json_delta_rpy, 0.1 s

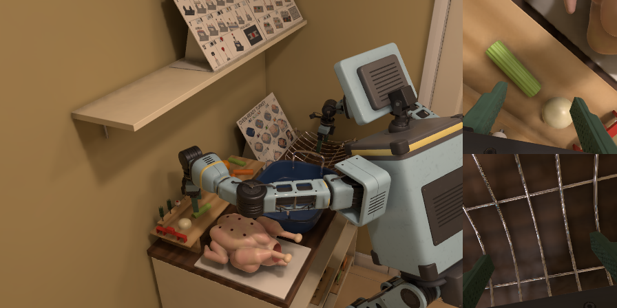R 657 -169 88, 12 7 -99, 50 -86 0, 110. L 500 617 160, 1 -1 -100, -82 57 -2, 72. Base. Camera -703 1115 1097, 76 -42 -49, -52 -85 -7

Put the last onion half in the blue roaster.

{"left": {"position": {"x": -1.9, "y": 18.0, "z": -0.6}, "rotation": {"roll": 0.1, "pitch": 0.1, "yaw": 1.2}}}
